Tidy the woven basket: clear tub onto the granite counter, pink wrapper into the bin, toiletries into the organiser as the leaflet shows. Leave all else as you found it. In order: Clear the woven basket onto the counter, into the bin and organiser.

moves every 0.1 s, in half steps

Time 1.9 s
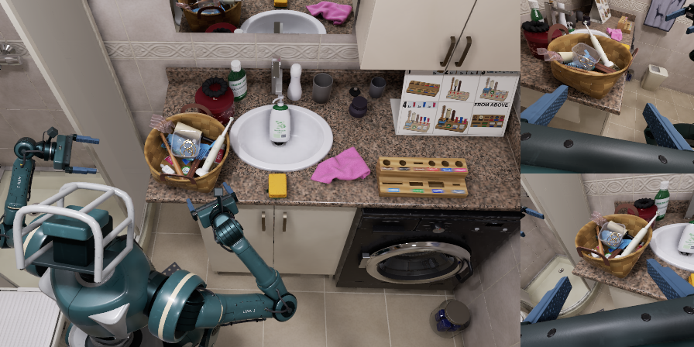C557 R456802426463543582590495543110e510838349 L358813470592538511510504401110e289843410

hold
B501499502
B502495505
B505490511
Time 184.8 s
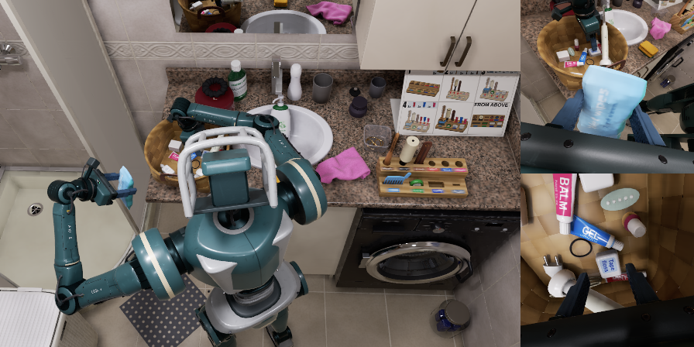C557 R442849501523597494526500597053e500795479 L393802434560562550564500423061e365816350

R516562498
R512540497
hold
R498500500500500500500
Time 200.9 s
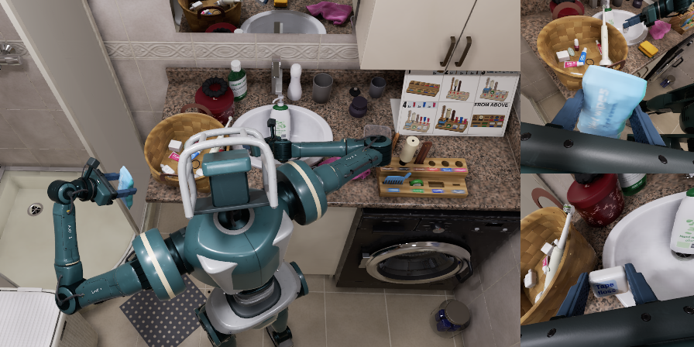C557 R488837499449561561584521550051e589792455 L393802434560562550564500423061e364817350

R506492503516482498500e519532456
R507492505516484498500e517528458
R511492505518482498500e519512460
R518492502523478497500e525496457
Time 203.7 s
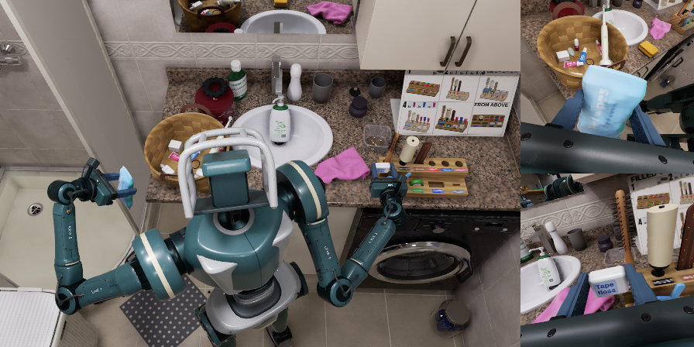C557 R604827463502521598600500498051e550825356 L393802434560562550564500423061e364817350

R600498471504506500500e535510528
R605500482e559500531
R610500489
R612500493
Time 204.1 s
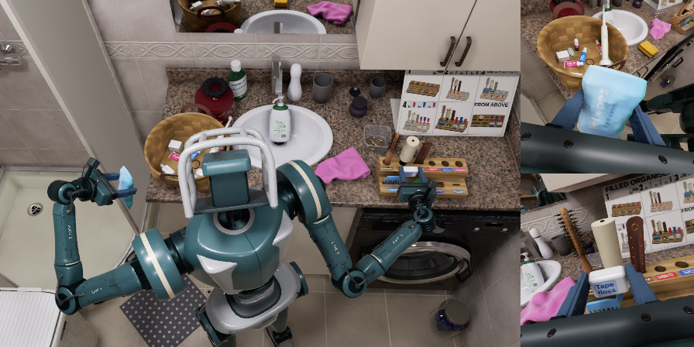C557 R627827459503520598600500497051e562825363 L393802434560562550564500423061e364817350

R607504496
R603520500
R594542505
R579558511
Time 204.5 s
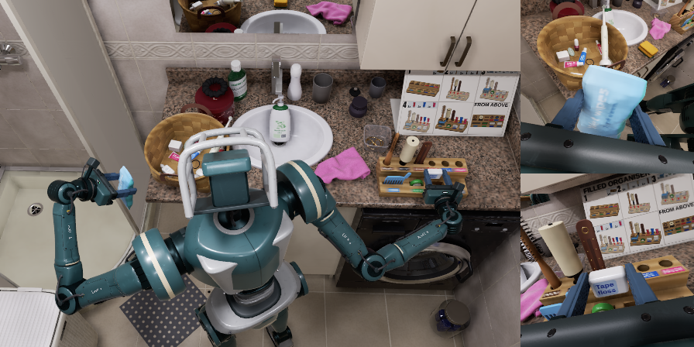C557 R648833460503520598600500497051e576823374 L393802434560562550564500423061e364817350

R565566514
R543564515
R520554514500502498500
R505538511
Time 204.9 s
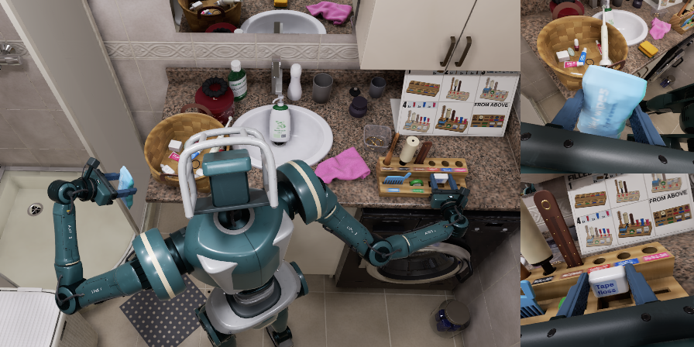C557 R656845463504520598600500496051e583823386 L393802434560562550564500423061e364817350

hold
hold
R500500500
hold
R500502500498500502500
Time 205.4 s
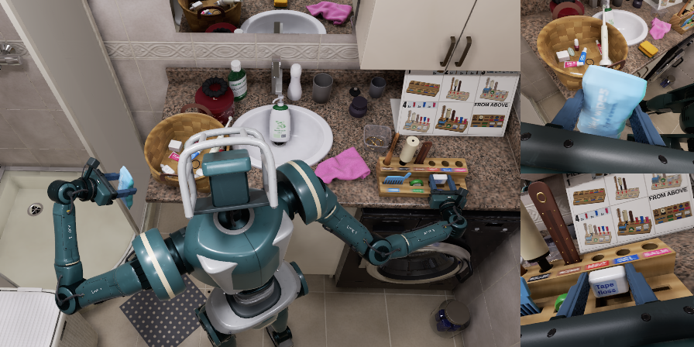C557 R656846463504520598600500496051e583824387 L393802434560562550564500423061e364817350

R500506498496502502500
R500510496
R500512496498502500500
R500512498
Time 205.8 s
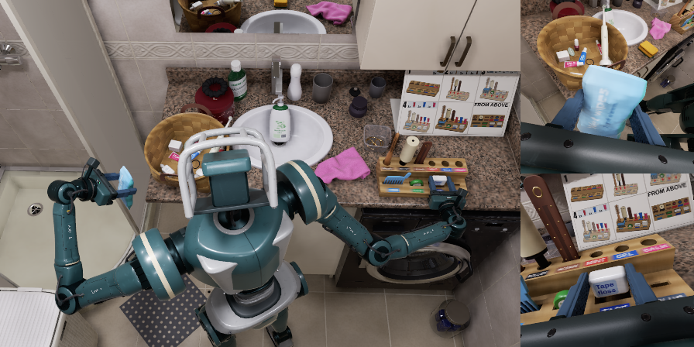C557 R656848463505522597600500495051e583824386 L393802434560562550564500423061e364817350

R500512500
R500510500
R500510500
R500510500
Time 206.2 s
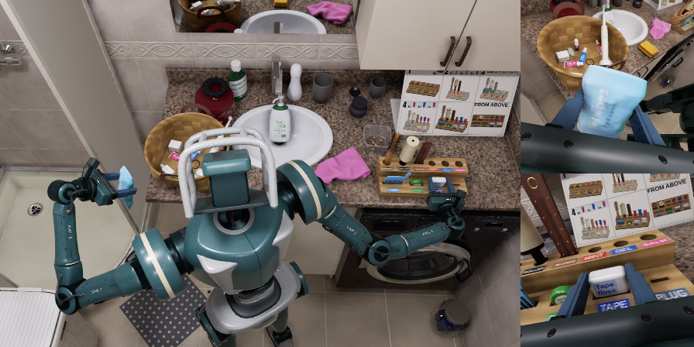C557 R656850463505523597600500495051e582824387 L393802434560562550564500423061e364817350

R500510500
R500510500
R500510500
R500510500
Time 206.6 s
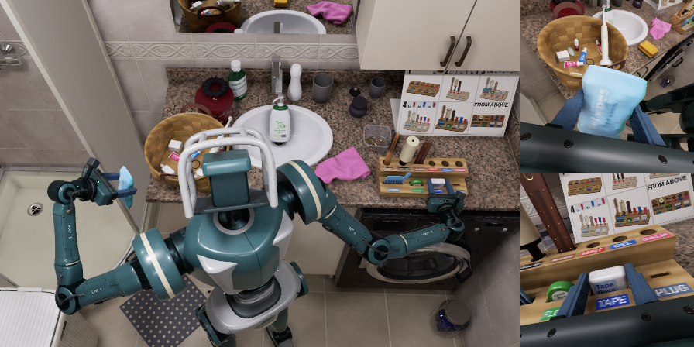C557 R656853463505523597600500495051e582825388 L393802434560562550564500423061e364817350

R500510500
R502510500
R502514500
R500500500
